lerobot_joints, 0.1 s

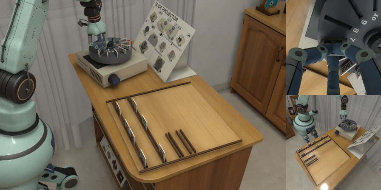R joints -41 20 100 -12 48 40, 385 318 169, 11 2 -99, 99 13 11, 0, tips 0 -8 145, 6 2 146, -9 5 146. Torso joints 239. Base. Camera 9 -994 918, 33 72 -61, 91 -42 0
{"j1.pos": -40.7, "j2.pos": 20.0, "j3.pos": 100.0, "j4.pos": -12.5, "j5.pos": 48.3, "j6.pos": 40.4, "grip.pos": 0, "thumb_x.pos": 0.0, "thumb_y.pos": -8.3, "thumb_z.pos": 145.4, "index_x.pos": 6.0, "index_y.pos": 2.1, "index_z.pos": 145.6, "middle_x.pos": -8.5, "middle_y.pos": 5.0, "middle_z.pos": 146.4, "t1.pos": 239.4, "forward.pos": 0.0, "left.pos": 0.0, "turn_left.pos": 0.0}

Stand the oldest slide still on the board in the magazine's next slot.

{"j1.pos": -40.6, "j2.pos": 23.7, "j3.pos": 96.3, "j4.pos": -12.0, "j5.pos": 52.0, "j6.pos": 39.8, "grip.pos": 0, "thumb_x.pos": 0.0, "thumb_y.pos": 0.9, "thumb_z.pos": 140.5, "index_x.pos": -6.7, "index_y.pos": -3.2, "index_z.pos": 137.3, "middle_x.pos": 6.6, "middle_y.pos": -3.3, "middle_z.pos": 137.0, "t1.pos": 239.4, "forward.pos": 0.0, "left.pos": 0.0, "turn_left.pos": 0.0}
